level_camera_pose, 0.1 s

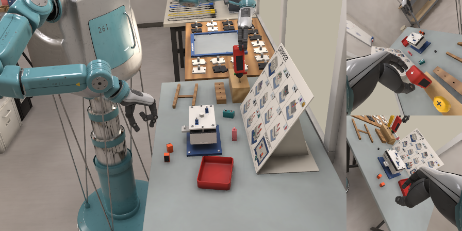R -139 606 980, 0 100 0, 92 0 40, 17, tips 15 24 124, 15 69 125, 7 44 74. L 227 564 1462, 0 100 0, 16 0 99, 48, tips 16 -15 125, 24 -78 126, 7 -78 126. Base. Camera 1599, -4 51 86, 100 9 0
R465652495500600500592500540017t500500500i500500500m500500500 L557641615500600500516500599048t500500500i500500500m500500500 B500500500

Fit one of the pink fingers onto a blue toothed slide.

R465652495500600500592500540018 L557636615500600500516500599048
